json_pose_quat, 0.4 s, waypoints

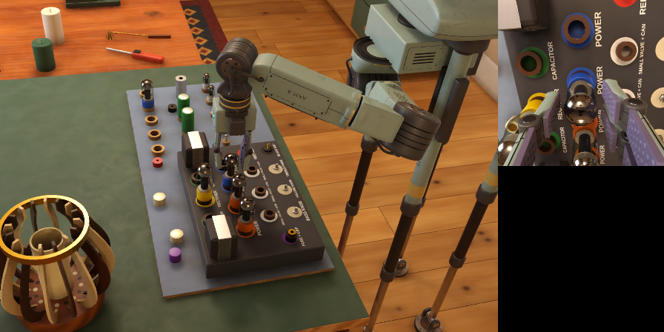R 632 184 138, 0 0 -100, -100 7 0, 42. Base. Camera 881 1125 952, -22 -73 -65, -97 24 6
{"arm": {"position": [0.632, 0.184, 0.138], "rotation": [0.001, -0.682, 0.732, 0.000], "gripper": 0.042}, "base": [0.000, 0.000, 0.000]}

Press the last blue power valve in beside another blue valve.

{"arm": {"position": [0.648, 0.139, 0.186], "gripper": 0.049}}
